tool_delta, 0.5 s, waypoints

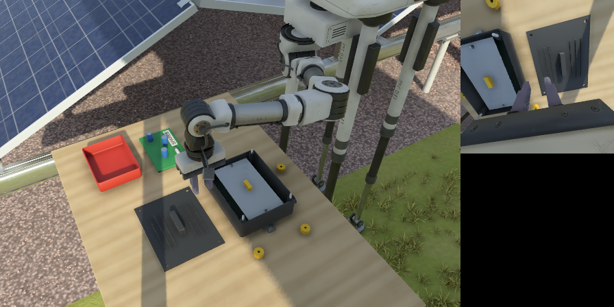R -73 793 683, 0 100 -1, -87 -1 -49, 28. Base. Camera 914, 0 70 71, 100 0 0

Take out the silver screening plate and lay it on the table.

R507366512501499500500 B500500500
